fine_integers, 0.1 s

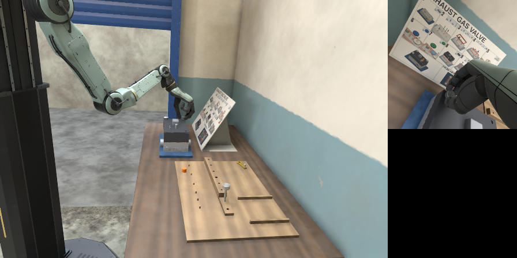R 393 555 942, 0 1 -100, 96 29 0, 15, tips 19 38 148, 30 71 150, 7 73 149, -13 52 67. Base. Camera 748 -782 1343, -20 92 -32, 97 23 7
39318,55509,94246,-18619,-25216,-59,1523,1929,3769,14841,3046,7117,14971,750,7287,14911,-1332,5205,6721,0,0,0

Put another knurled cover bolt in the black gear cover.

39327,55374,94227,-22592,-21863,-48,19,2078,5258,14405,2898,6375,14737,813,6722,14729,-1331,5213,6723,0,-9,0
